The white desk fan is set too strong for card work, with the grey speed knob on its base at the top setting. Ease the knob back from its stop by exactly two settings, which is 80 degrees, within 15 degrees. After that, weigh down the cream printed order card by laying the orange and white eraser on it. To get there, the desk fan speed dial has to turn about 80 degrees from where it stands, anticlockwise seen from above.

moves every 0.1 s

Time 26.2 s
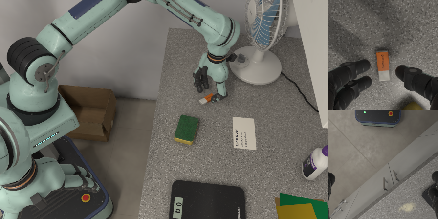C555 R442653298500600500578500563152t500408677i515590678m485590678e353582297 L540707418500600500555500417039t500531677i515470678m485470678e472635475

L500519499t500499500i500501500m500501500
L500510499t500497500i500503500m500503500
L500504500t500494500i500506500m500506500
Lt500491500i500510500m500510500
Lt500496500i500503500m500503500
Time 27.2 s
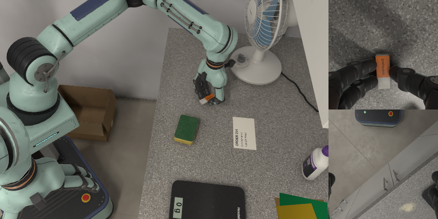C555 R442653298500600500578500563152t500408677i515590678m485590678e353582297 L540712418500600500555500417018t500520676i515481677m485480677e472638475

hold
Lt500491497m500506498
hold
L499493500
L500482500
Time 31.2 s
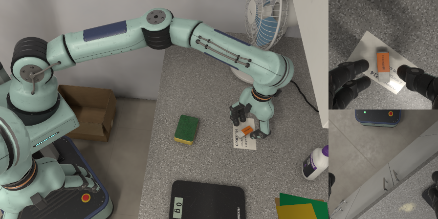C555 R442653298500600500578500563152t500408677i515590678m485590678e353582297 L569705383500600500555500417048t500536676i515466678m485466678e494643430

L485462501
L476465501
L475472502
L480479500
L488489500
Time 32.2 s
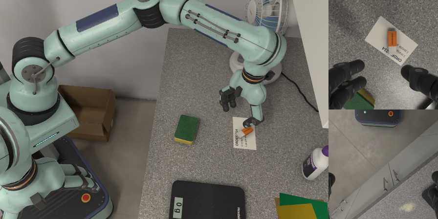C555 R442653298500600500578500563152t500408677i515590678m485590678e353582297 L558688383500600500555500417058t500541676i515460678m485460678e489630438

hold
hold
hold
hold
hold
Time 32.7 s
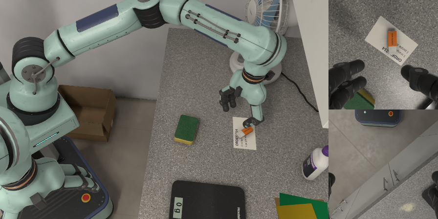C555 R442653298500600500578500563152t500408677i515590678m485590678e353582297 L558688383500600500555500417058t500541676i515460678m485460678e489630438

hold
hold
hold
hold
hold
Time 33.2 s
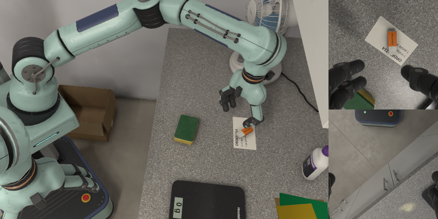C555 R442653298500600500578500563152t500408677i515590678m485590678e353582297 L558688383500600500555500417058t500541676i515460678m485460678e489630438

hold
hold
hold
hold
hold
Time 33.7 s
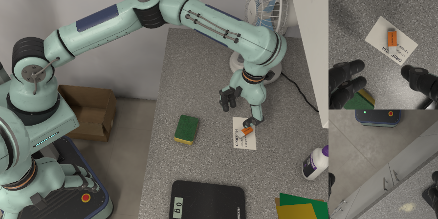C555 R442653298500600500578500563152t500408677i515590678m485590678e353582297 L558688383500600500555500417058t500541676i515460678m485460678e489630438

done
